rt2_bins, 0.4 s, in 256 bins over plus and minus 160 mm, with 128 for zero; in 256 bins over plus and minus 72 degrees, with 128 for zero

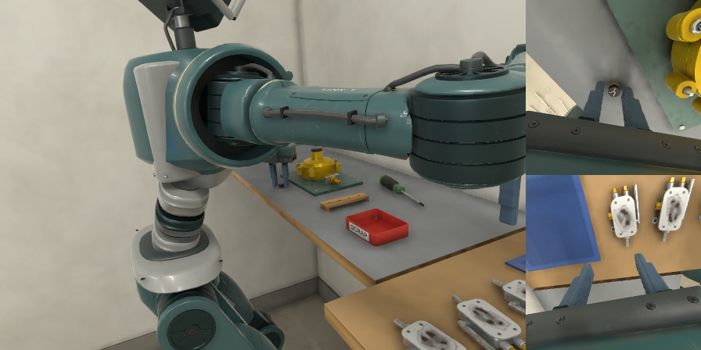R 420 -398 131, 0 0 -100, -100 -9 0, 60. L 309 283 20, 0 -1 -100, 70 -71 1, 26. Base. Camera -104 -735 380, 32 90 -29, 93 -36 -11

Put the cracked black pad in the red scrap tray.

0 128 128 128 128 128 128 115 128 128 128 128 128 128 226 128 128 128
